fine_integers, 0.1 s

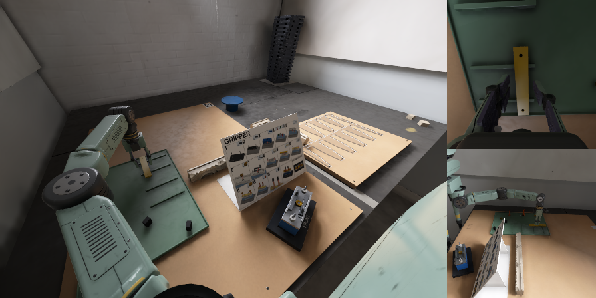R 907 8 62, -2 -1 -100, 2 100 -1, 46. Base. Camera 230 -45 576, 67 -41 -62, -52 -86 0
90660,845,6197,-242,-31239,108,4591,0,0,0

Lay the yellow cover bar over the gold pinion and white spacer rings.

91826,842,5897,305,-31404,-53,4592,2,1,0
